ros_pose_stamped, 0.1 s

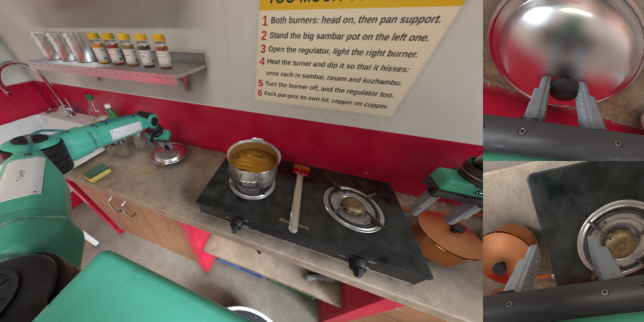R 500 -337 1014, -1 0 -100, 1 100 0, 58. L 688 671 848, 33 8 -94, -25 97 0, 31. Base. Head 20 40. Camera 136 30 1368, 72 26 -65, 34 -94 0
right_pose: {position: {x: 0.5000, y: -0.3366, z: 1.0141}, orientation: {x: -0.004, y: -1.000, z: 0.001, w: 0.005}}
right_gripper: {position: 0.0584}
left_pose: {position: {x: 0.6876, y: 0.6711, z: 0.8483}, orientation: {x: -0.127, y: 0.976, z: 0.020, w: 0.173}}
left_gripper: {position: 0.0309}
base: {forward: 0.0000, left: 0.0000, turn_left: 0.000}
head: {pan: 0.349, tilt: 0.699}

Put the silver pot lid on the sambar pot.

right_pose: {position: {x: 0.4992, y: -0.3369, z: 1.0138}, orientation: {x: -0.004, y: -1.000, z: 0.001, w: 0.005}}
left_pose: {position: {x: 0.6470, y: 0.6512, z: 0.8746}, orientation: {x: -0.126, y: 0.976, z: 0.020, w: 0.174}}
left_gripper: {position: 0.0000}
base: {forward: 0.0000, left: 0.0001, turn_left: 0.000}
